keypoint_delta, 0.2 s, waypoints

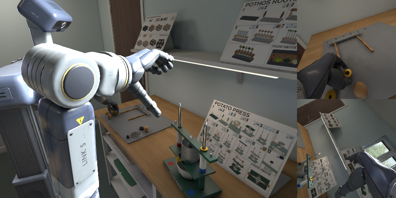R 15 135 402, 57 71 41, 13 -58 81, 96, tips 15 -12 123, 21 106 124, 4 106 125, -13 107 122, -28 104 102. L -309 646 1351, 22 91 -34, -85 0 -53, 10, tips 16 -29 124, 15 -65 125, 7 -44 72, -10 -40 63, -21 -39 57. Base. Camera 675, -2 37 93, 100 6 0

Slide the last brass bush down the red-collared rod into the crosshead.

R500500500500500500500500500 L500495500509499505492499494t501486496i502514496m500500497r500500498l501499497 B500500500
